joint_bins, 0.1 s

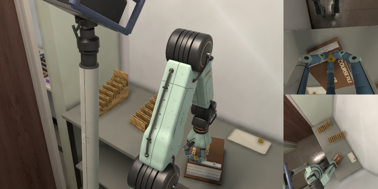R joints -4 13 135 -1 26 -52, 327 21 103, 0 0 -100, 56 83 0, 17, tips 0 -15 145, 15 8 145, -15 9 145. Torso joints 300. Base. Camera -500 -321 949, 68 51 -53, 61 -79 0

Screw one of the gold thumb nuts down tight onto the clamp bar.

128 128 128 127 129 175 4 128 128 128 128 128 128 128 128 128 128 128 128 128
